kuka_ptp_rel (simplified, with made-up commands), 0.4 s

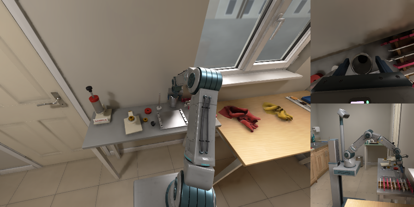R joints 22 42 15 85 -17 35 11, 705 -135 91, 33 -7 -94, -20 -98 0, 80. Torso joints 525. Base. Camera 7 137 684, 74 -12 -67, -16 -99 0

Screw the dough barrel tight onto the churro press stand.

PTP_REL {A1 -0.09, A2 0.34, A3 -0.07, A4 -0.25, A5 -0.02, A6 -0.06, A7 0.00}
GRIP(40.0)
